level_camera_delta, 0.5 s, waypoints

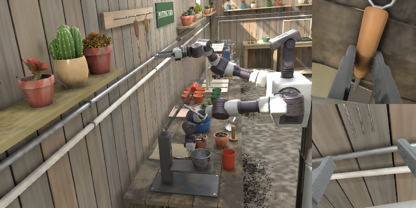R -5 291 1791, -99 7 12, 12 0 99, 104. L 166 953 1693, 11 99 11, -26 14 -96, 25. Camera 1807, -3 32 95, 100 8 0

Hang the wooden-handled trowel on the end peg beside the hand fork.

R500422500 L500420501500500500475
